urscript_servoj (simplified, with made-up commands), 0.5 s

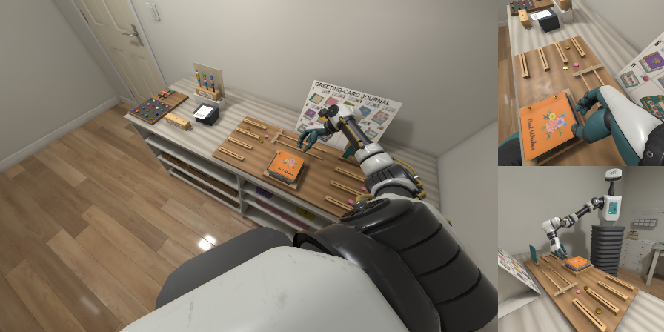R joints 12 54 76 79 -75 8, 422 -489 135, -22 55 -81, 93 -13 -34, 25, tips 15 27 125, 24 67 125, 6 67 126, -10 40 66, -21 39 60. Torso joints 441. Base. Head -25 55. Camera 56 -37 733, 52 -24 -82, -42 -91 0
servoj([0.2100, 0.9494, 1.3185, 1.3818, -1.3101, 0.1473])
rq_move(188)
set_thumb([0.015, 0.027, 0.125])
set_index([0.024, 0.067, 0.125])
set_middle([0.006, 0.067, 0.126])
set_ring([-0.010, 0.040, 0.066])
set_little([-0.021, 0.039, 0.060])
set_torso([0.441])
set_base([0.000, 0.000, 0.0000])
set_head([-0.4376, 0.9602])

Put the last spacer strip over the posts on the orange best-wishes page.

servoj([0.2242, 0.9400, 1.3041, 1.3747, -1.3215, 0.1436])
rq_move(190)
set_ring([-0.010, 0.041, 0.066])
set_little([-0.021, 0.039, 0.059])
set_base([0.050, -0.007, -0.0018])
